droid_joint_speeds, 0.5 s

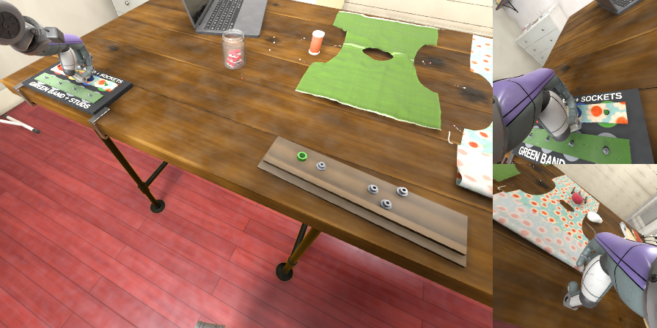R joints 145 128 -94 120 -103 73 -167, 296 -551 80, 0 0 -100, 93 -36 0, 19, tips 17 23 106, 17 71 108, 6 43 74, -10 40 66. L joints 135 73 -115 79 77 -41 30, 597 501 16, 5 1 -100, -97 -26 -5, 0, tips 17 -40 105, 19 -51 106, 7 -44 71, -10 -40 63. Torso joints 337. Base. Head 11 55. Camera 181 13 356, 56 11 -82, 20 -98 0

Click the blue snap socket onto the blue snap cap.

[0.00, 0.00, 0.00, 0.00, 0.00, 0.00, -0.01, 0.80, 0.000, 0.000, 0.000, 0.000, 0.000, 0.000, 0.000, 0.000, 0.000, 0.000, 0.000, 0.000, 0.04, 0.00, 0.00, 0.00, 0.01, -0.04, -0.01, 1.00, 0.000, 0.006, 0.002, -0.001, -0.009, 0.001, 0.000, 0.001, -0.002, 0.000, -0.001, -0.002, 0.002, 0.000, 0.000, 0.000, 0.00, 0.00]
